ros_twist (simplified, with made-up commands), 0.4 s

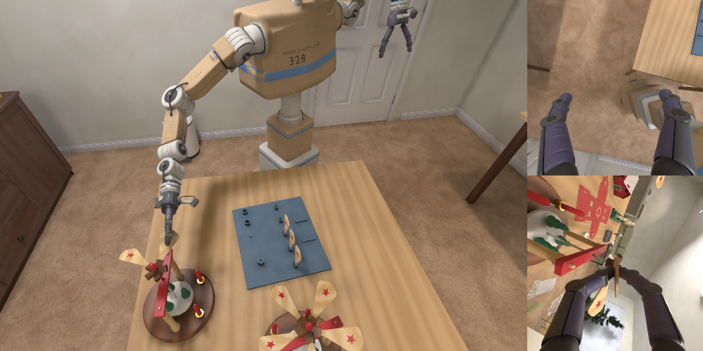R 382 -795 252, 84 -49 -24, 36 17 92, 0, tips 0 -7 145, 0 7 146. L 290 300 459, 33 -11 -94, -23 -97 3, 126, tips 0 75 146, 0 -74 147. Base. Camera 882 -809 920, -57 40 -71, 61 80 -3

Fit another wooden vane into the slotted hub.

right_twist: {linear: {x: -0.032, y: -0.043, z: 0.000}, angular: {x: -0.16, y: -0.11, z: 0.26}}
right_gripper: {position: 0.000}
right_thumb: {thumb_x: 0.000, thumb_y: 0.000, thumb_z: 0.000}
right_index: {index_x: 0.000, index_y: 0.000, index_z: 0.000}
left_twist: {linear: {x: 0.000, y: 0.000, z: 0.000}, angular: {x: 0.00, y: 0.00, z: 0.00}}
left_gripper: {position: 0.126}
left_thumb: {thumb_x: 0.000, thumb_y: 0.000, thumb_z: 0.000}
left_index: {index_x: 0.000, index_y: 0.000, index_z: 0.000}
cmd_vel: {linear: {x: 0.000, y: 0.000}, angular: {z: 0.000}}
